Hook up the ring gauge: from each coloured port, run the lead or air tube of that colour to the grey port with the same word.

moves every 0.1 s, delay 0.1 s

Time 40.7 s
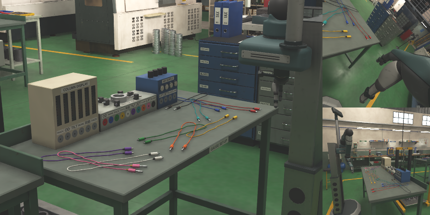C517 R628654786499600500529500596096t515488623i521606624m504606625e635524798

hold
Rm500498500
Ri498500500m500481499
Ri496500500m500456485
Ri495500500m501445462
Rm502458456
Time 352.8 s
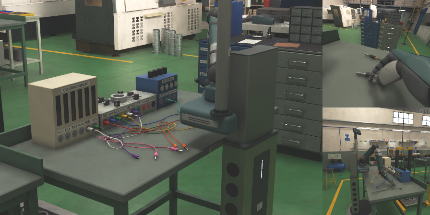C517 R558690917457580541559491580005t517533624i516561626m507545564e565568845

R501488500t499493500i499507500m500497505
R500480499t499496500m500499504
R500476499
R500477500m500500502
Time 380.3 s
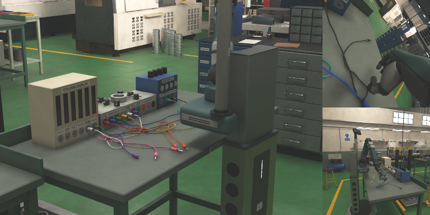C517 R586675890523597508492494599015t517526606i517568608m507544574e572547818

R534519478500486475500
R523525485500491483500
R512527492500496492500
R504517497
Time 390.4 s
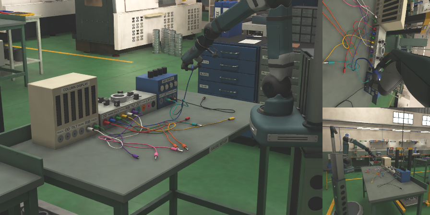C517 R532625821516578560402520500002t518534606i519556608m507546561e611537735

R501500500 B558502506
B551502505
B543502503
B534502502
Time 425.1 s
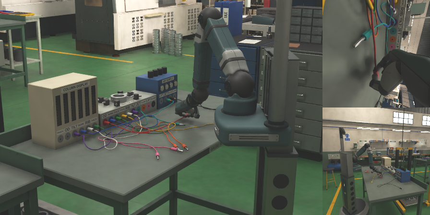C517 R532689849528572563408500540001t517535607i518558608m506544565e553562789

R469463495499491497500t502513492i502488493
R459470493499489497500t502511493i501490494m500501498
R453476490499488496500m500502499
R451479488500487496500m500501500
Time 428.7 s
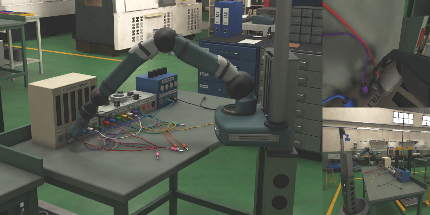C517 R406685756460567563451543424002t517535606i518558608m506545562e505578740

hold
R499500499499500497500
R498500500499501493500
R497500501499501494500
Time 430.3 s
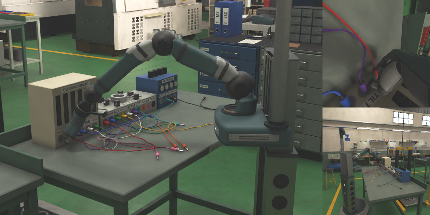C517 R404686757467570563454546424002t520534607i518558608m506545562e503582740

R497500503500501501500t502520488i503483489
R495500505500501502500t501515491i502486492m500501499
R493499507500501502500t501516490i503486491
R492499508t501519489i504483489m501500500
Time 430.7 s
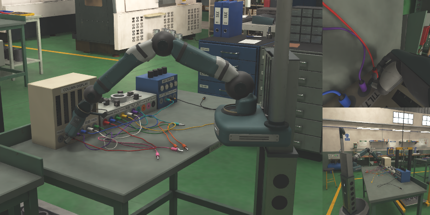C517 R403686757466570563453546424002t521535607i518558608m506545562e502582740

R492499508t501521488i504481487m500499501
R493499507t501522486i505479485
R495499505500500501500t500524484i506477483
hold
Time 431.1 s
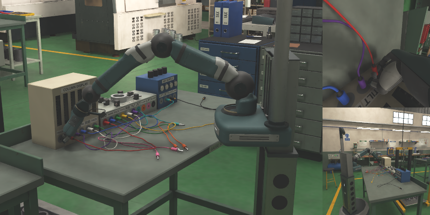C517 R401686759466570564453546425001t523536606i518558608m506545562e502584741

hold
R494499507
R493499509
hold
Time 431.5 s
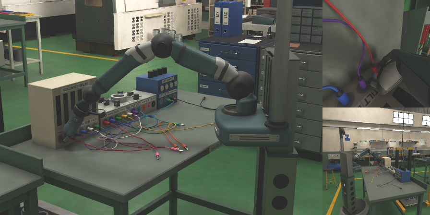C517 R401685759466569564452546425001t523536606i518559608m506545562e501584741

R496500507
hold
hold
R498500503500500500500t499513493i503486493
R500499500t500499500i500499500
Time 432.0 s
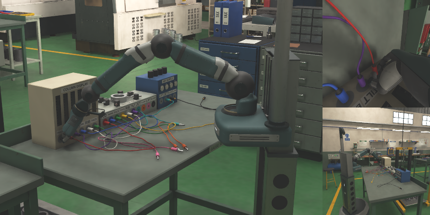C517 R400685760466569564453546425001t523536606i518559608m506545562e501584742

R501499499t500498500i500502500
R501499499t500495501i499504500
R501500500500500500500t498492500i499508499m500499503
R500500499t497493500i499507499m500498507
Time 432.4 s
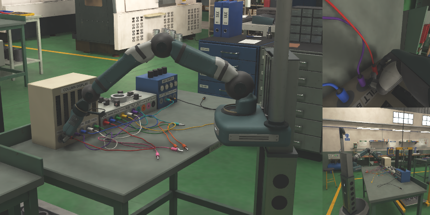C517 R401685760466569564453546425006t523533607i518562609m506545562e502584741

R500500498t496496499i499504499m500498507
Rt497499500m500499507
Ri500499500m500501505
Rm500501504
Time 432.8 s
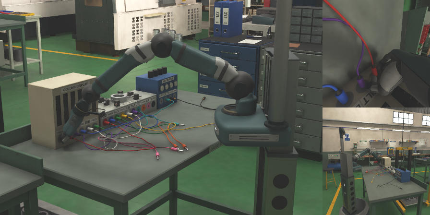C517 R401685759466569563453546425012t519528606i517568608m506542571e502584741

R503496497t499499500
R508489490499500500500
R515481483
R522474478498500500500
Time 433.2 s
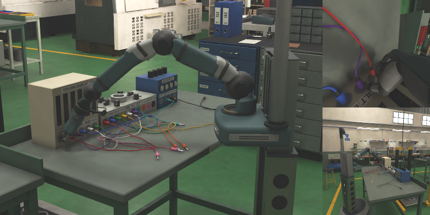C517 R403682756465570563453545424013t518527606i517567608m506543574e503581740

R527473488498502500500
R530478508498505501500
R529486528498508502500
R526494541498510502500
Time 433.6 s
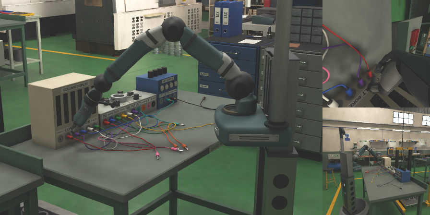C517 R415672755467571562449542425013t517527606i517567608m506543574e512568738

R525500547499511501500
R525502548499511501500
R527501548499511502500
R529501547499512503500
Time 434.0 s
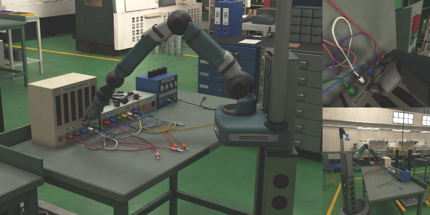C517 R426672774475571566436539434013t517527606i517567608m506543574e518562745

R531501546499512503500
R533501545500511502500
R535501543500511502500
R536501541499512502500
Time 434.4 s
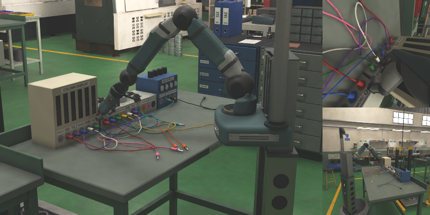C517 R440672793484571568424535445013t517527606i517567608m506543574e524559753

R538501540499512502500
R539501539500512503500
R541501537500512503500
R543501535500513503500
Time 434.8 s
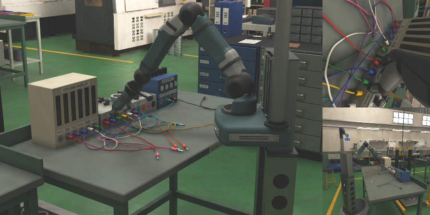C517 R456673809493571570414531460013t517527606i517567608m506543574e530556759

R545501533500513503500
R546501532500513502500
R547502530500513502500
R547502529500513503500
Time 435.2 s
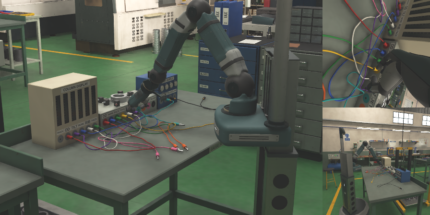C517 R476673822504572569407527477013t517527606i517567608m506543574e538553763

R548501527501513503500
R549501526501513503500
R550501526501514503500
R550501526501514503500
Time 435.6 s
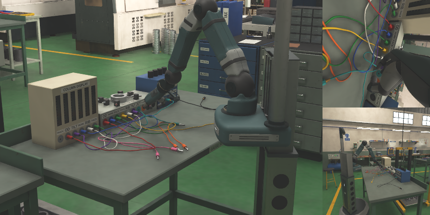C517 R496674833514572568403523496013t517527606i517567608m506543574e545551768

R550502525501515503500
R550502523501515503500
R552502521501515503500
R553501520501515503500
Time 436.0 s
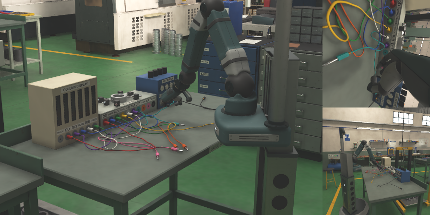C517 R517675842524572565403517517013t517527606i517567608m506543574e552550772

R553501517502515503500
R554501515502515503500
R554502512502515502500
R555501509502515502500
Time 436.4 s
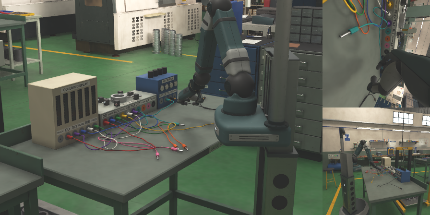C517 R540675848535572560409512539013t517527606i517567608m506543574e560550776

R555502506502515503500
R556501504503515503500
R556502501503515502500
R556502498503515502500
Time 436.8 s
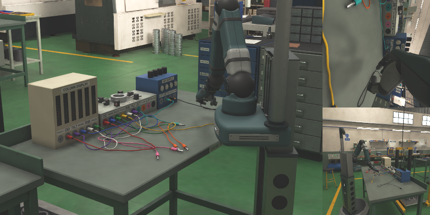C517 R563676850544572553419506558013t517527606i517567608m506543574e568550779

R554505496502515502500
R549511494502514502500
R538519494502511502500
R522526496502506501500
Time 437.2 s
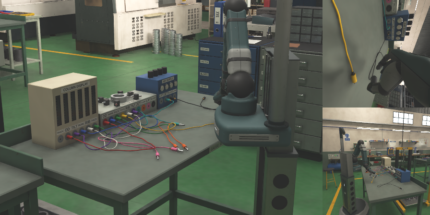C517 R584679848552572546433501574013t517527606i517567608m506543574e577552782

R510523499
hold
R501502500500500500500
hold
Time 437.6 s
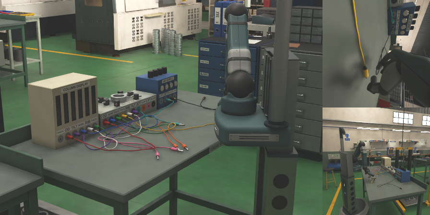C517 R588687847553572545436500577013t517527606i517567608m506543574e580559791

hold
R501508498
R501516496
R501519497500500500500
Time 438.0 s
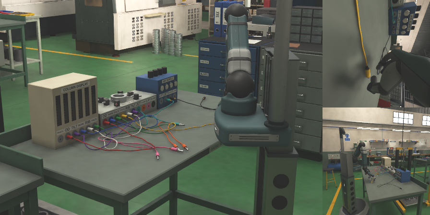C517 R588689847553572544436500577013t517527606i517567608m506543574e580560792

R500517499
R500510500
hold
hold
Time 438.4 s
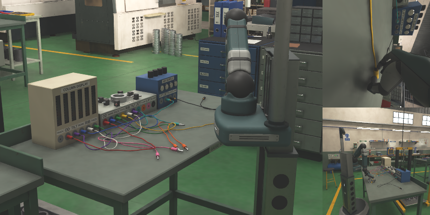C517 R588694846553572545436500577013t517527606i517567607m506543574e580565798

Rt501504501i501496501
hold
Ri501495500
R500503499t501503500i501495500
Ri500495500
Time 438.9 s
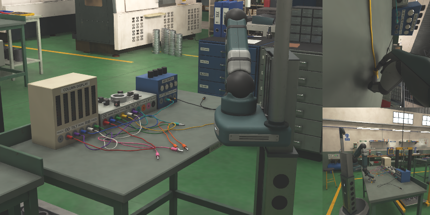C517 R588694846553572545436500577009t517530607i518564608m506543574e580565797

Rt500498500i500495500
Rt500496500i500495500
Ri501495500
Ri501495500
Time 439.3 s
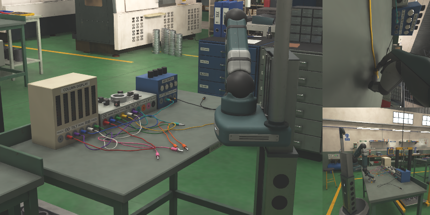C517 R588694847553572545436499577007t517530606i518560608m506543574e580565798

Rt501500500i500500501
Rt501510497i501492496m500500499
Rt502520491i503484490m500500497
Rt503525486i505479485
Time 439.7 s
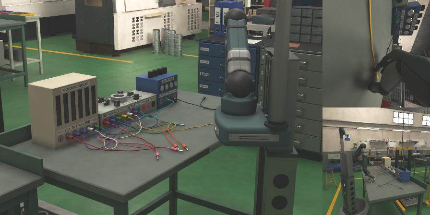C517 R588694846553572545436500577005t517530606i518558607m506543574e580565798

Rm500500497
Rt504524486i505478485m500500497
Rt504523485m500500497
Rm500500497
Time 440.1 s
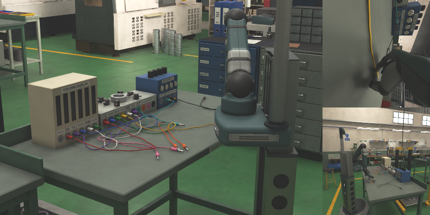C517 R588694846553572545436500577002t517533606i519557607m506544570e580565798

hold
Rm500500497
R501495500
R501480501i505477483m500500497
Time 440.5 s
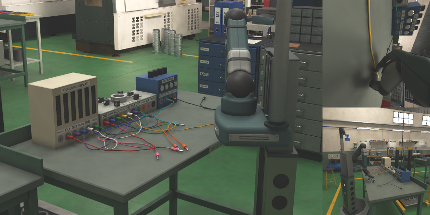C517 R588694846553572544436500577002t517534607i518557608m506544566e580565797

R493466501500498500500t503521485i505478484m500501498
R481461499500494499500t501518488i504482487m500501497
R467470499499490498500t501514491i503485490
R454485499498487498500t500510493i502489493m500501498
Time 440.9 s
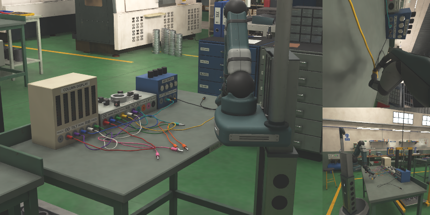C517 R582680846551572547431501573002t518534607i519557608m506545563e578555786

R447496496498485498500t500511492i502487492
R445499494499484498500t501514491i503485490m500501500
R443500493499484498500t501516489i503483488m500500501
R443500494498484498500t502518488i502481486
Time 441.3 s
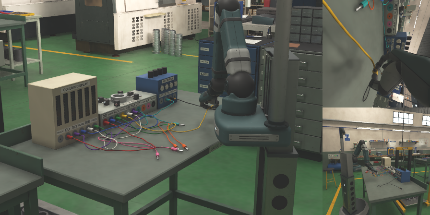C517 R560678845542571556417505556002t517534606i520557608m506545562e569551780

R443500494498484498500t503520486i503479484
R443500494499484498500t504523484i505477482
R442500493499485498500
R442500492499485498500
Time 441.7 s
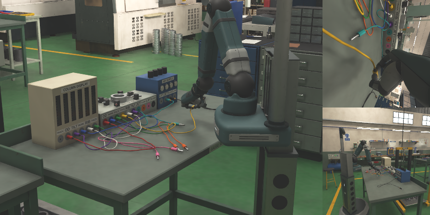C517 R537678843531571563407510535002t517534607i519557608m506545562e560551777

R443500489500485498500
R444500486500486498500
R445500483499486498500
R445500481500486498500
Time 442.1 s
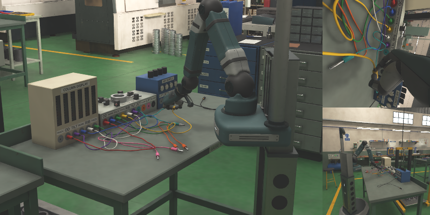C517 R513678839520571568402513514002t518534607i519557608m506545562e551552775

R446500478500486498500
R448500476500486498500
R449500473500487498500
R450499471500487499500
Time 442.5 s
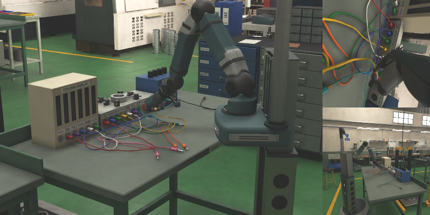C517 R491677830508570571402517494002t518534607i518557608m506545562e543554771

R452499469500487499500
R454500466500487498500
R455500464500487498500
R457499463500487498500
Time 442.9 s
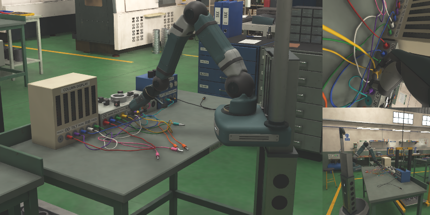C517 R470677817496570571405520475002t518534607i518557608m506545562e535555765

R459499461501487498500
R460499459501487499500
R461500458500488499500
R463500457500488498500
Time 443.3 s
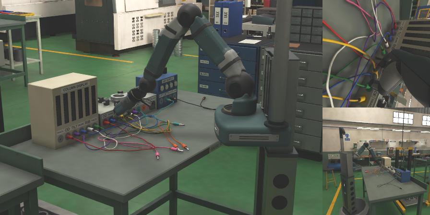C517 R453677801485569571412523458002t518534607i518557608m506545562e528557759

R463499457501488498500
R464499456501488499500
R464500455501489499500t501521485i505479484
R465500455500489499500t502523483i506478482
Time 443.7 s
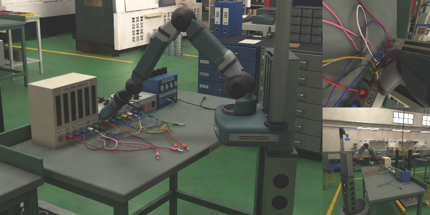C517 R437677783474569568422526444002t518534607i518557608m506545562e522560752

R466500455501489499500t502522484i505479483
R466499454501489499500i505478483
R468499453501490499500t501520486i504480485
R470499453501490499500t502522484i505478483
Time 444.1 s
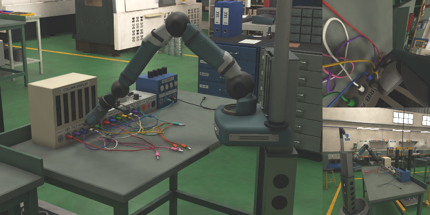C517 R421677765465569564432529432002t518534607i519557608m506545562e516564744

R471501453501490499500t502523483i505477482
R472503453501491499500t502521485i504479484
R475509465501493499500t502523483i505477482
R478519485501496499500
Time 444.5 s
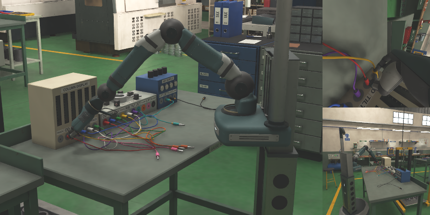C517 R409677745458568559443531424002t518534607i519557608m506545562e510569736

R480522501502498499500
R482516508502499499500t502520485i505479484
R487508508
Rt501518487i504481486
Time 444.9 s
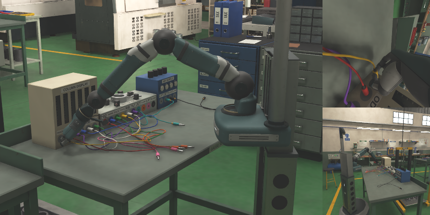C517 R400685746458568560446534423002t518534607i518557608m506545562e504579736

R499500501t501516489i504483488
Rt500511492i503487491m500500499
Rt500510493i502488492
hold
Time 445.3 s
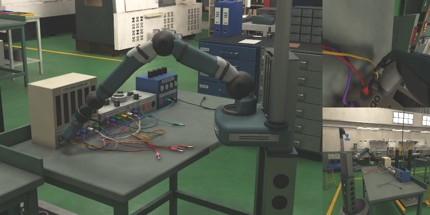C517 R400685747457568560446534423002t518534607i519557608m506545562e503581736

Rt500509494m500500501
Ri496491494
hold
Rt504508496
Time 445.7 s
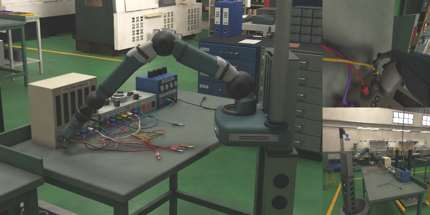C517 R400685747457568560446534423000t514535605i525555608m506545562e503581736

Ri497490493
hold
hold
R500500501498503501500t505507496i494490493
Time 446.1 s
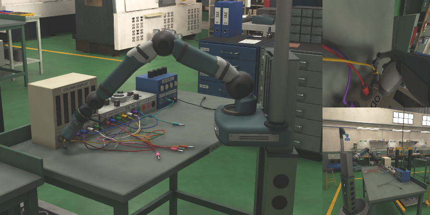C517 R400685747457568560446534423000t515536605i527555607m506545563e503581736

R500500502496505503500
R500500503494507505500
R499500503493508505500
R499500503493507505500
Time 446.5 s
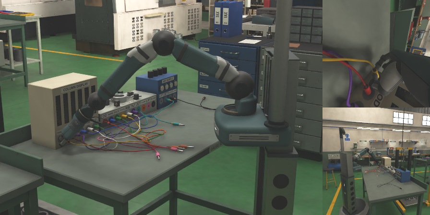C517 R400686747459569559438526426002t518534607i521557608m506545563e503581737

R500500502495506504500
R500499501497503502500
hold
R500500500
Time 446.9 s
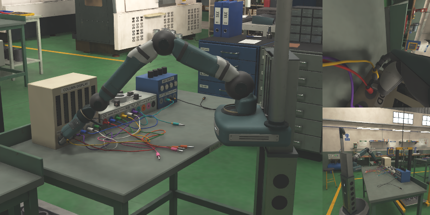C517 R400686748460571557432518429002t519534607i521557608m506545563e503581737

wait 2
R497501498
R494502496499500500500
R493502499
R494501502500500500500
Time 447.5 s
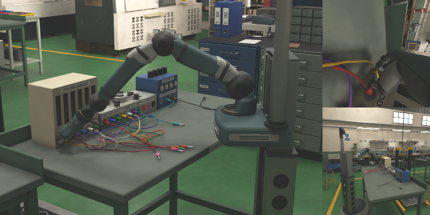C517 R398686747460572557432518429002t519534607i521557608m506545563e502582737

R496499503
hold
R499500501t502512493i501486491
Rt502515491i501484489
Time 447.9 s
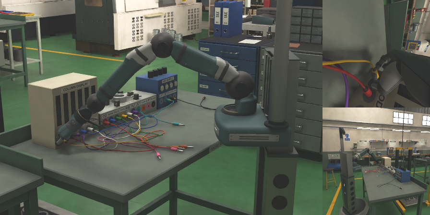C517 R397686748460572557432518429002t520534606i521557608m506545563e502583737

Rt502517490i503482488
Rt501520488i504480486
R500500501500500500500t501521486i505479484
R500500502501499497500t502523485i506478483
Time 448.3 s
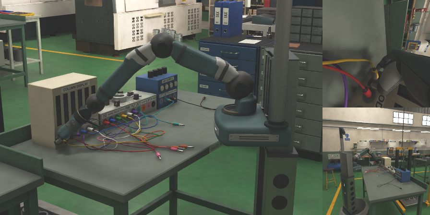C517 R397686748460571557432518429002t521534606i518557608m506545563e502583737

R499499503503497493500t501523485
R498499505505495489500
R497499506505494487500
R497498507505494487500
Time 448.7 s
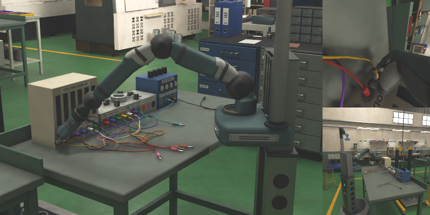C517 R397686748464573558437528427002t521534607i518557608m506545563e501584737

R496498508504495490500
R494499509502497494500
R491499511501499497500
R492500510
